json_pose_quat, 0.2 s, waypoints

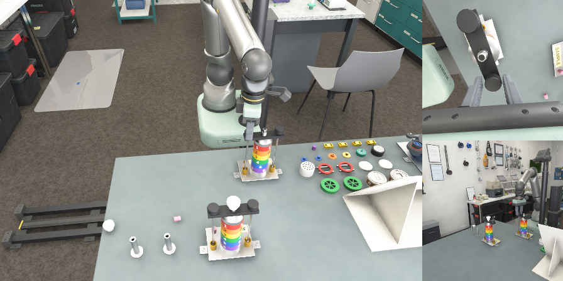R 4 445 199, 0 0 -100, 23 97 0, 34. Camera 188 1133 789, -7 -74 -66, -100 10 0
{"arm": {"position": [0.004, 0.445, 0.199], "rotation": [0.002, 0.118, 0.993, 0.001], "gripper": 0.034}}

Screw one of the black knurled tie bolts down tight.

{"arm": {"position": [0.005, 0.445, 0.199], "rotation": [-0.002, -0.113, 0.994, -0.001]}}
